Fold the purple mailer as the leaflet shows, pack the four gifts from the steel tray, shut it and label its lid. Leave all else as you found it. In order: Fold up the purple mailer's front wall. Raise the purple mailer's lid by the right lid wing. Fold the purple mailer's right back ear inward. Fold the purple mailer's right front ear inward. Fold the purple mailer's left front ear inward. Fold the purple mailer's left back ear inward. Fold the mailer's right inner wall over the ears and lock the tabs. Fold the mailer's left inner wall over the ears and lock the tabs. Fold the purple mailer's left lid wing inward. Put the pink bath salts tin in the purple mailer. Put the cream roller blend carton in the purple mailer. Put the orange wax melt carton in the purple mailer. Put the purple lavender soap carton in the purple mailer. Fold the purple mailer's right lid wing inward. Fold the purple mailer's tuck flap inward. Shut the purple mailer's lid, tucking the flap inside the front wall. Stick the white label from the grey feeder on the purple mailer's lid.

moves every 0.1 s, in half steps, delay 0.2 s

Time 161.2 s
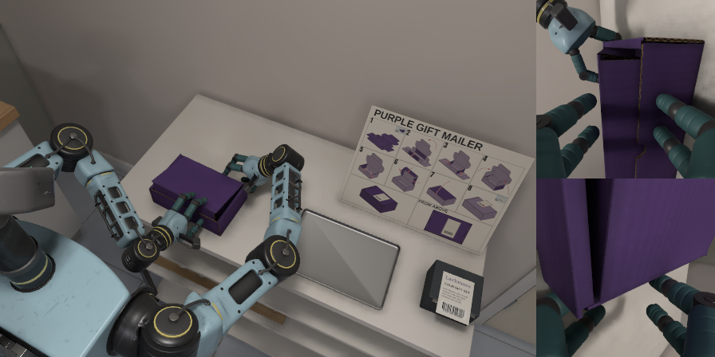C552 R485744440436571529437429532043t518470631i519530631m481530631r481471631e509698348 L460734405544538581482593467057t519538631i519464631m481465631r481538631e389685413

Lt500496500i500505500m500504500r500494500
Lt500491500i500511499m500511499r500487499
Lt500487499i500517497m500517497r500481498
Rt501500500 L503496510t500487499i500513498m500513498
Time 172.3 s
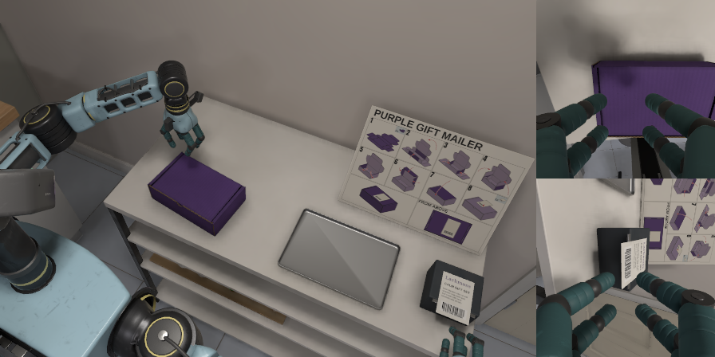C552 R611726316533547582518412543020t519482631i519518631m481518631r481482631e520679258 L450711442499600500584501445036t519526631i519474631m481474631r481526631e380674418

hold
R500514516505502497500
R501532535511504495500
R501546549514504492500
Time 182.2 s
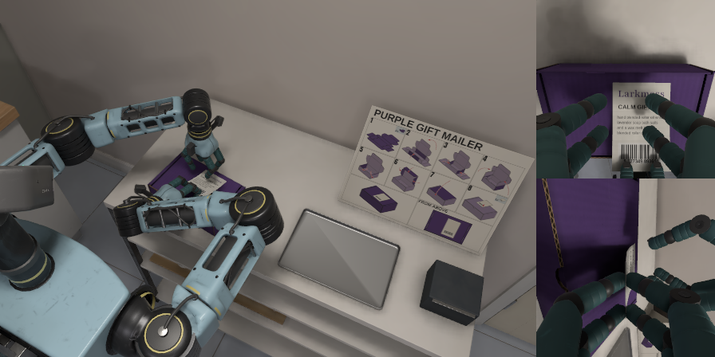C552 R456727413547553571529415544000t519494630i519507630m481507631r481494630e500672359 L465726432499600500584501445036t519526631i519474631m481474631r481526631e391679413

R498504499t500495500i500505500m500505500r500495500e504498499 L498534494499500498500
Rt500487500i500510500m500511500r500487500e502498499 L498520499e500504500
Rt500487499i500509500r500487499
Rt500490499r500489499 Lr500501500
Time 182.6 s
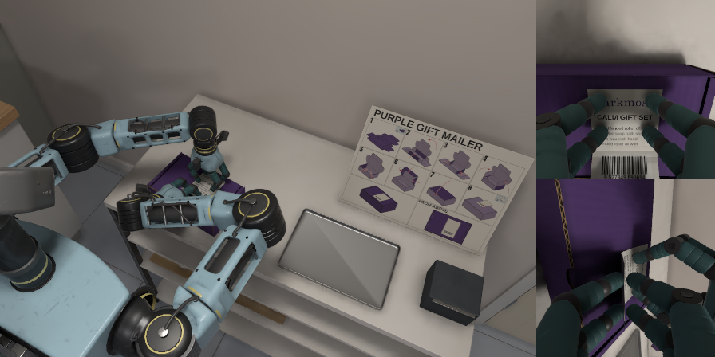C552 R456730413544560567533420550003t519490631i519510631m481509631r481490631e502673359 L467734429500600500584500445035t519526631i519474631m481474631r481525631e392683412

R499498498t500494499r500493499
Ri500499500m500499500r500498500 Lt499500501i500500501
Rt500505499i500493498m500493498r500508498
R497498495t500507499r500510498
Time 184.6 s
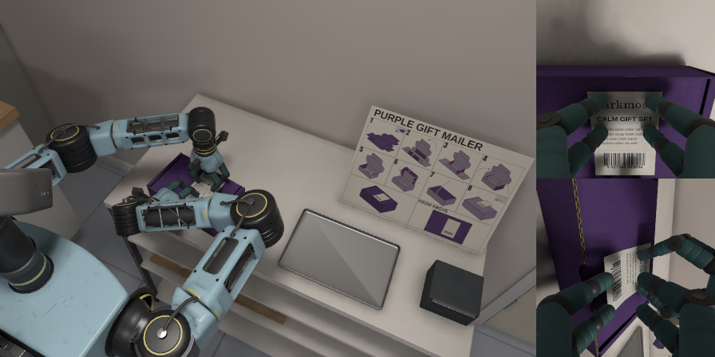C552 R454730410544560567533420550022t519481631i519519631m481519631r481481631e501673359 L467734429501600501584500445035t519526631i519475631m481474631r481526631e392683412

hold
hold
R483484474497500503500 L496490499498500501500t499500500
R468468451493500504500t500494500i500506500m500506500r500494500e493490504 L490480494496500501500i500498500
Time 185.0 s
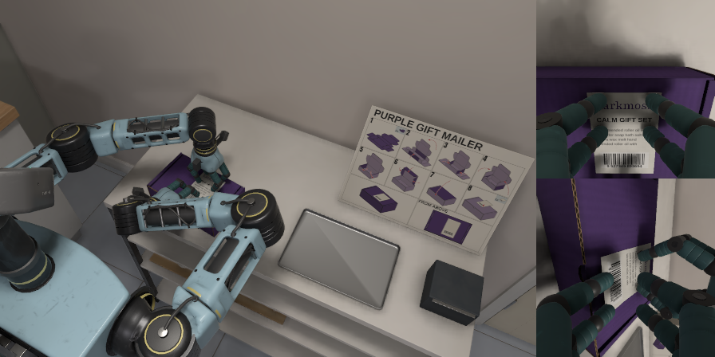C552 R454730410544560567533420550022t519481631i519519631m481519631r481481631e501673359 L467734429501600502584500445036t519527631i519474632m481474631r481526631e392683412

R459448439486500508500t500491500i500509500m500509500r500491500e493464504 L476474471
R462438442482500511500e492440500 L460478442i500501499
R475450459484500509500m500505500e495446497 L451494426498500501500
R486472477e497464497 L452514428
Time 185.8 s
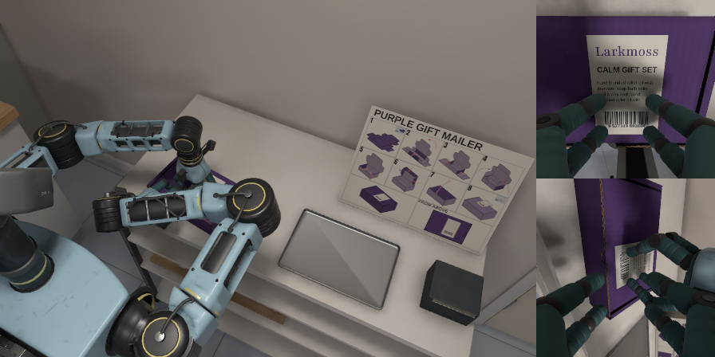C552 R447720400539569561537428558039t519472631i519528631m481528631r481472631e499664359 L459732417500600500584500445037t518527631i519474631m481474631r481526631e383686416

L499494496
L498468501t500499500
L503432518
L508398539
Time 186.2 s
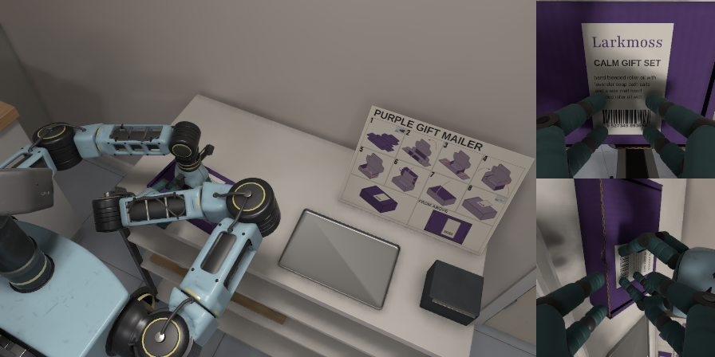C552 R447720399540569560538428558040t519472631i519528631m481528631r481472631e499664359 L458734417500600500584500445036t519526631i519474631m481474631r481526631e382687416

L512386561
L513390573
L511424557
L504460532
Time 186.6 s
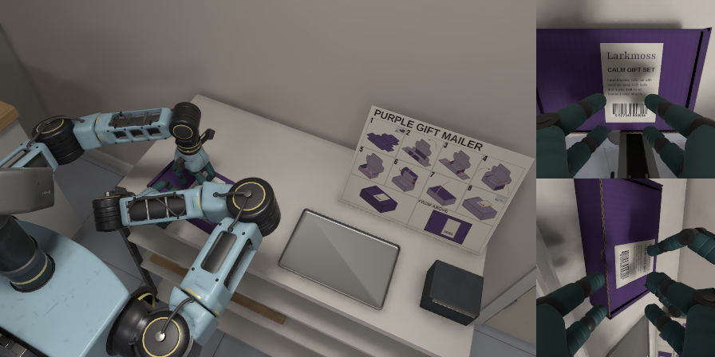C552 R447720400540569560538428558040t519472631i519528631m481528631r481472631e499664359 L459721422500600499584500445036t518526631i519474631m481474631r481526631e384680416

L501486510
hold
hold
hold
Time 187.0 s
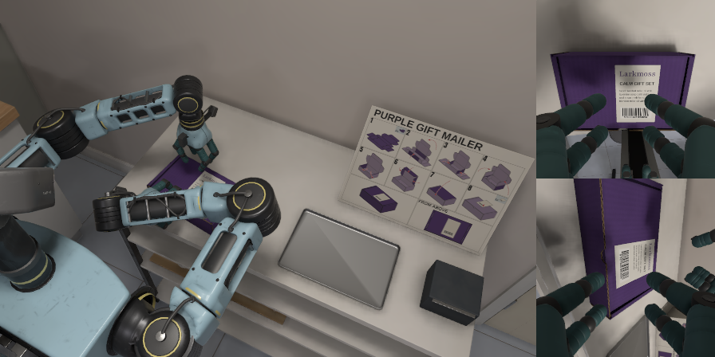C552 R447720400540569560538428558040t519472631i519528631m481528631r481472631e499664359 L461711430500600499584500445036t518526631i519474631m481474631r481526631e388675415

hold
hold
hold
hold
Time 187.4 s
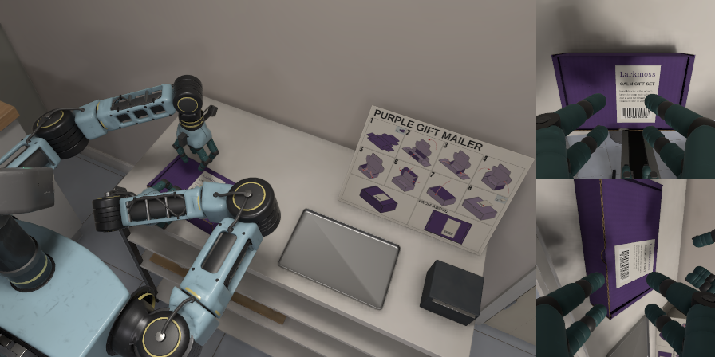C552 R447720400540569560538428558040t519472631i519528631m481528631r481472631e499664359 L461711430500600499584500445036t518526631i519474631m481474631r481526631e388675415

hold
hold
hold
hold
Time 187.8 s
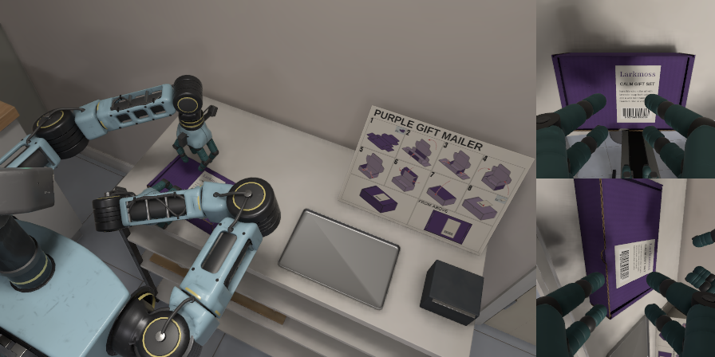C552 R447720400540569560538428558040t519472631i519528631m481528631r481472631e499664359 L461711430500600499584500445036t518526631i519474631m481474631r481526631e388675415

done
